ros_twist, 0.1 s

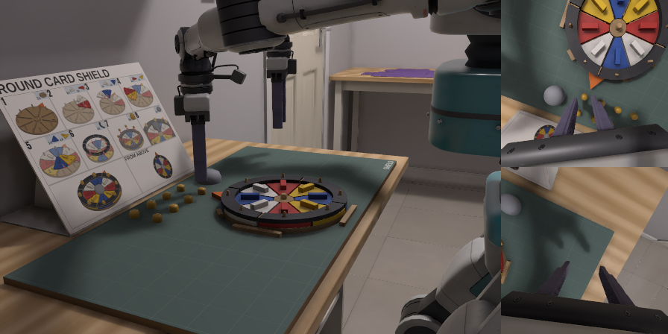R 539 -291 104, -1 0 -100, 27 -96 0, 71. L 574 56 60, 0 0 -100, -51 86 0, 33. Base. Camera 66 874 359, 42 -86 -29, -90 -43 -2

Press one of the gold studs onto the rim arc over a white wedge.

right_twist: {linear: {x: 0.000, y: 0.000, z: 0.000}, angular: {x: 0.00, y: 0.00, z: 0.00}}
right_gripper: {position: 0.071}
left_twist: {linear: {x: 0.000, y: 0.001, z: -0.047}, angular: {x: 0.00, y: 0.00, z: 0.00}}
left_gripper: {position: 0.033}
cmd_vel: {linear: {x: 0.000, y: 0.000}, angular: {z: 0.00}}
